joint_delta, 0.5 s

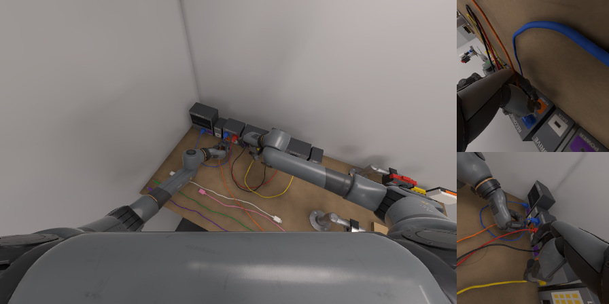R joints 23 49 -57 110 25 -43 34, 521 -92 921, 3 6 -100, 82 57 6, 19, tips 17 22 108, 26 71 109, 6 44 75, -13 40 66. L joints 13 19 -39 61 -57 24 -28, 598 30 858, 94 -27 -21, 34 87 36, 0, tips 20 -37 124, 24 -54 121, 6 -49 121, -12 -33 68. Torso joints 807. Base. Head 0 58. Camera 119 0 1548, 53 0 -85, 0 -100 0

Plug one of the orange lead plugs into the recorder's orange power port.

R500500500499501500500501t500499500i500501500m500500500r500500500 L498466531467520527433500t502483494i499514493m500498501r500500500 B500500500
